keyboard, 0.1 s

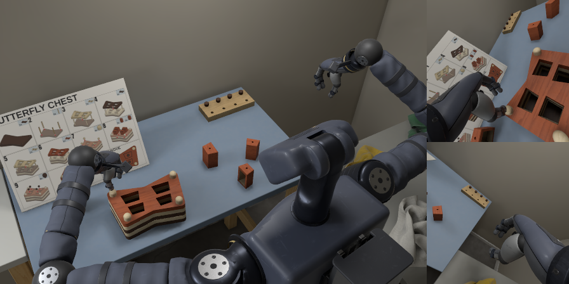R 359 895 1134, 0 100 0, -50 0 87, 32, tips 15 23 124, 23 70 126, 6 71 125, -10 40 66, -22 39 60. L -284 1031 873, 0 100 -1, -17 -1 -99, 31, tips 15 -24 124, 24 -70 125, 7 -70 125, -10 -40 63, -21 -39 59. Base. Camera 1147, 1 71 71, 100 -1 0

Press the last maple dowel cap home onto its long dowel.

L> f4 ring 0 0 1
